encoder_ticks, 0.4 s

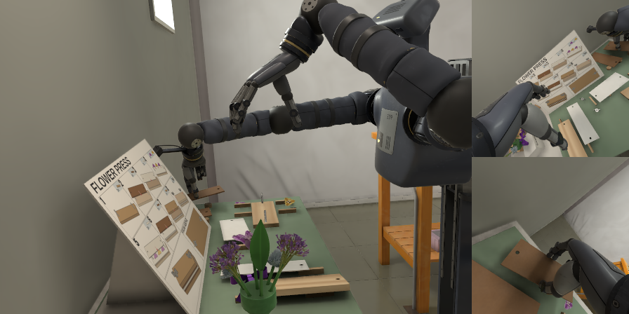R joints 87 -6 -86 29 50 -105 102, 685 -108 67, -10 -3 -99, 29 -96 0, 52, tips 15 15 124, 24 81 125, 7 84 125, -10 41 58, -22 41 52. L joints 114 68 -71 115 88 -98 46, 456 301 321, 0 0 -100, -100 0 0, 96, tips 15 12 123, 21 -106 124, 4 -106 125, -13 -107 122, -28 -104 102. Torso joints 641. Base. Camera 486 1054 423, 5 -98 -21, -100 -3 -8
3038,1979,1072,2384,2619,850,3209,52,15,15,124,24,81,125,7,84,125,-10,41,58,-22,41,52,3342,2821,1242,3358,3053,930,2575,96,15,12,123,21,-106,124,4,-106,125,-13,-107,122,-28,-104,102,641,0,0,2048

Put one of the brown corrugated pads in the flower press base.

3044,1978,1076,2383,2619,843,3205,38,16,20,123,24,80,125,7,80,124,-10,41,58,-21,40,53,3341,2821,1242,3359,3053,930,2575,96,15,12,123,21,-106,124,4,-106,125,-13,-107,122,-28,-104,102,641,0,0,2048
